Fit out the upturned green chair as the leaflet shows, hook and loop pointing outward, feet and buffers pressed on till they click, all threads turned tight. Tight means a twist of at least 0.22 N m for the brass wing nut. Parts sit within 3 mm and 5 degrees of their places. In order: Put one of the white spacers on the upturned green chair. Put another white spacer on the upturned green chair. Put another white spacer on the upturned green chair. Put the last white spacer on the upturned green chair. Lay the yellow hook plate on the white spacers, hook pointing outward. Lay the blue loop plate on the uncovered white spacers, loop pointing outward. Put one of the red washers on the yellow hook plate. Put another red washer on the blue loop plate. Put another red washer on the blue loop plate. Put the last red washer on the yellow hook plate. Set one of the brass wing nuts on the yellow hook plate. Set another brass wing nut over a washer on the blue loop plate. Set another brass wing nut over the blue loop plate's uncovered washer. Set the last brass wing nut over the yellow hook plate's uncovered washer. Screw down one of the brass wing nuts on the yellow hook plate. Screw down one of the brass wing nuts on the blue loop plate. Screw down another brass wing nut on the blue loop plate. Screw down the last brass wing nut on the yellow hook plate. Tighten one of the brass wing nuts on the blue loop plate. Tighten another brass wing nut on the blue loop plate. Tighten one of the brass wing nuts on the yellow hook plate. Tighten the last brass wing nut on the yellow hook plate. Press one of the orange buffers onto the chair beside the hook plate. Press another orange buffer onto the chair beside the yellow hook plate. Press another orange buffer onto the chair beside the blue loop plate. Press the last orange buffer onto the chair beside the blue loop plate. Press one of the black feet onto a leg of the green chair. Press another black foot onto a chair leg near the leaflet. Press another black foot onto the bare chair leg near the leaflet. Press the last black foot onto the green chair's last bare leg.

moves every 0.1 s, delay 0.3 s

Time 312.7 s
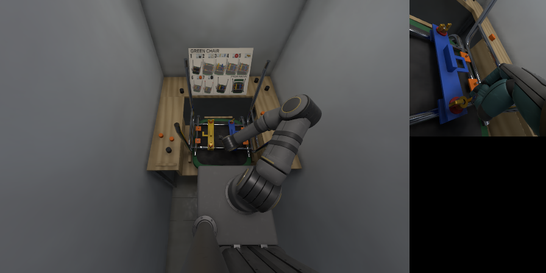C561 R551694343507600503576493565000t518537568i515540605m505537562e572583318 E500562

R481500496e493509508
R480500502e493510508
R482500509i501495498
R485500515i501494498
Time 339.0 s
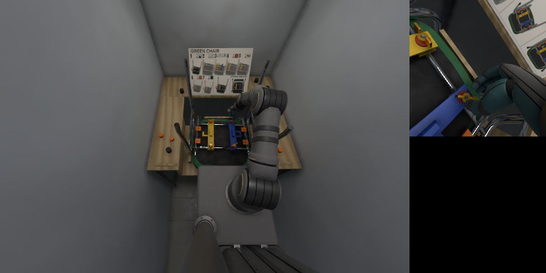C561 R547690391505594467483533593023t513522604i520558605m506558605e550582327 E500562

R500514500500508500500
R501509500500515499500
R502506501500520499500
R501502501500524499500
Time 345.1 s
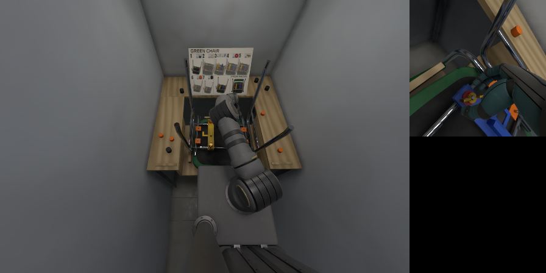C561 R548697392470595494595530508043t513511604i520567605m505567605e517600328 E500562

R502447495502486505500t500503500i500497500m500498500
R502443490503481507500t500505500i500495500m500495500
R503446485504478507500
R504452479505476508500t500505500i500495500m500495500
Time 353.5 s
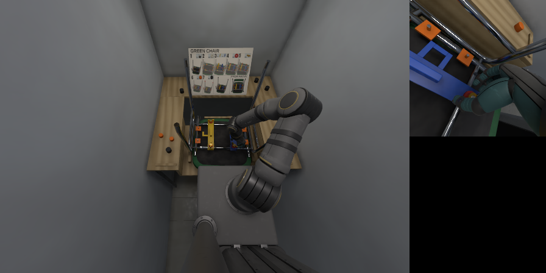C561 R548695344471596503593529477039t534514602i520567605m501565604e567576318 E500562

Rm503500501
Rt498500500m504500501
hold
hold
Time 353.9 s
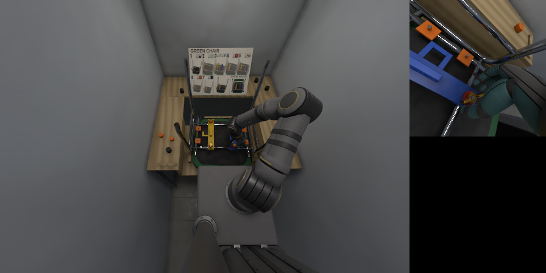C561 R548695344471596503593529477043t514511604i520567605m502568604e567576318 E500562

R500500500
hold
hold
R499490502500499500500
R497480506499497500500
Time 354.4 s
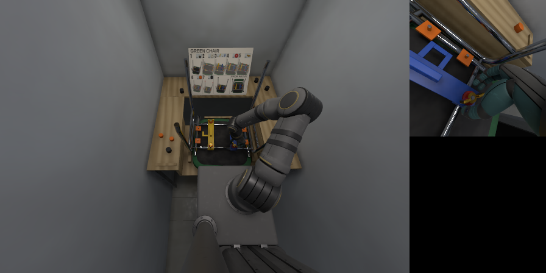C561 R548695344471596503593529477043t513511604i520567605m506568605e567576318 E500562

R491471514499493501500
R483470524499487502500
R476474535500482502500
R472478545501479502500
R470480551501478500500e489509512
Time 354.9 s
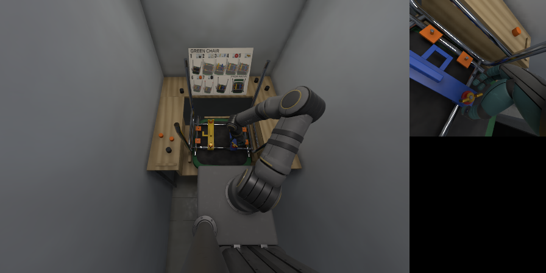C561 R547690346471596502593529480043t513511604i520567605m506568605e567573316 E500562

R468479552502477500500
R468480546502478499500
R468482538501480499500
R474487526500484499500
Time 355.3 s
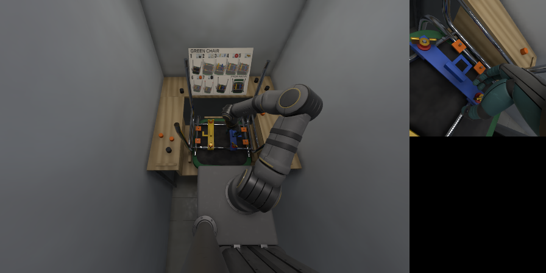C561 R539683358469595496595531499043t512511604i520567605m506568605e564572317 E500562

R481491517500488499500
hold
R495497504500496500500
hold
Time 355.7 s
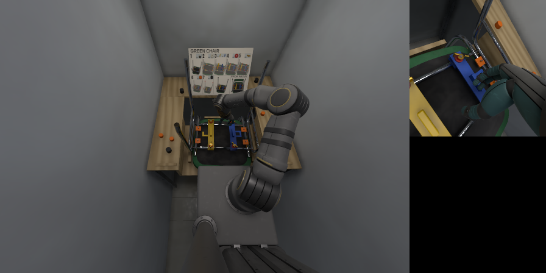C561 R529677370472595490593530521043t513511604i520567605m506568605e559576321 E500562

hold
hold
hold
R501502500
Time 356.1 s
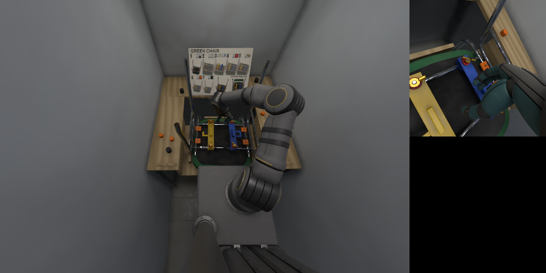C561 R526676373473596488592529527043t512511604i520567605m506568605e558576322 E500562

R501508500e501509500
R501517500e501518500
R500526500e500527501
R500533500e499531502
R500533500e499531502
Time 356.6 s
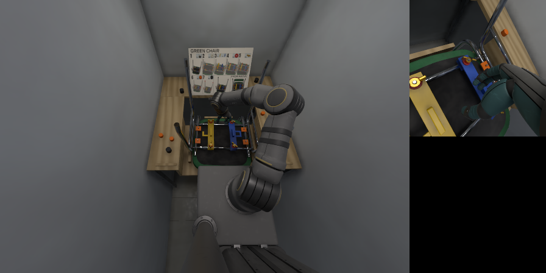C561 R526677373473596488592529527043t512511604i520567605m506568605e558576322 E500562

R501531500e500530501
R501528500e500528500
R501527500e500528500
R500522500e500525498
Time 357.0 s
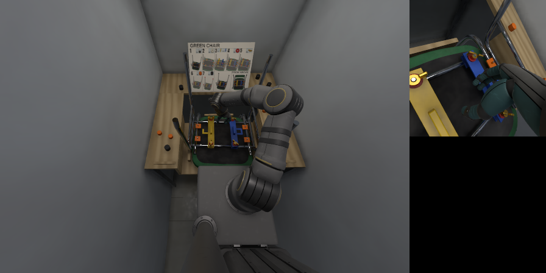C562 R526681367473596488592529526043t513511604i520567605m506568605e557580317 E500562

R500514500e501518498
Re501509498
hold
hold
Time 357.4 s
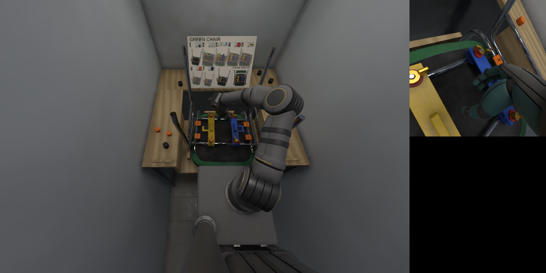C562 R525678373473596488592529527043t512511604i520567605m506568605e556577323 E500562

hold
R500500501500496500500
R499499503500492501500
R496497507500486501500
R492496511500482501500t500503500i500497500m500497500
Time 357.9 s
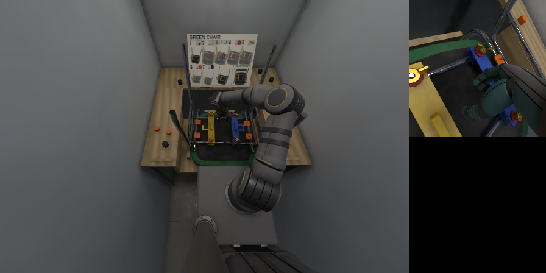C562 R526677371473596488592529527043t512511604i520567605m506568605e558577320 E500562

R488494515500478501500t500505500i500495500m500495500
R485494518500476501500i500495500m500495500
R485493520500475502500t500504500i500495500m500495500
R485494520500474502500t500504500i500495500m500495500
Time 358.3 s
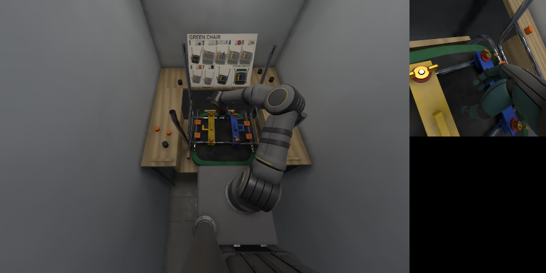C562 R525676373474595484587530540041t513512604i520566605m506566605e558577320 E500562

R484493520500474502500t500504500
R484493520500474502500
R482490521500475501500t500503500i500498500m500498500
R481489521500475501500t500501500i500499500m500499500
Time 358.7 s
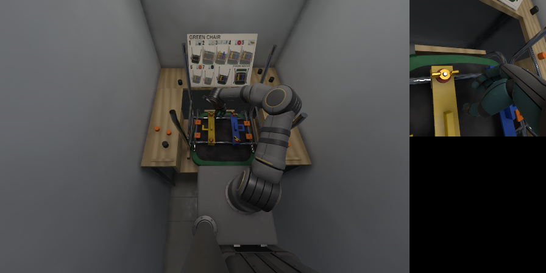C562 R520674379478595477572532562030t513517604i520560605m506560605e557579321 E500562

R481489521500476501500t500502500i500498500m500498500
R483491520500478502500t500501500i500501500m500501500
R487497516500482502500i500501500m500501500
R491503511500486501500i500501500m500501500
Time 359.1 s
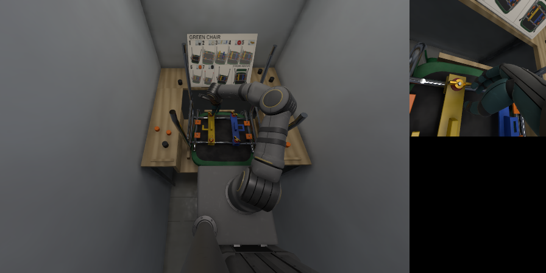C562 R514671385484595472552533579025t513520604i520558605m506558605e556582323 E500562

hold
hold
hold
hold
